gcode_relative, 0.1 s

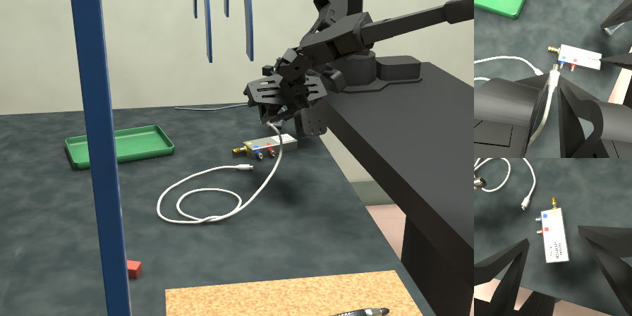R 363 -96 86, 57 20 -80, 34 -94 1, 66. L 416 20 113, 21 -56 -80, -96 -26 -7, 11. Camera 683 1096 541, -17 -89 -42, -98 19 -1

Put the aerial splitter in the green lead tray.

T1 G91 G1 X-3.7 Y-0.5 Z-9.9 A0.1 B0.2 C-0.5 S65.9
T2 G91 G1 X0.0 Y0.0 Z0.0 A0.0 B0.0 C0.0 S1.4
